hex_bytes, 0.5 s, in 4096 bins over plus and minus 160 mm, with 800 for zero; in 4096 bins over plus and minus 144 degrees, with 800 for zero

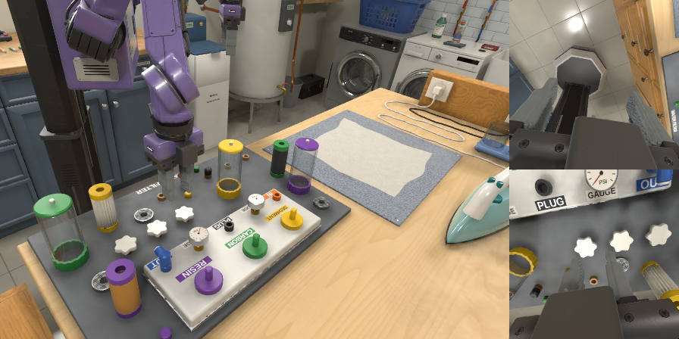R -117 400 502, 0 100 -1, -69 -1 -72, 31. L -61 261 1052, 0 100 0, 22 0 -97, 94. Base. Camera 509, 5 56 83, 100 -8 0

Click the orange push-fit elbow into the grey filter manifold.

4824B58EF800800800AAC800800800800800800000800800800
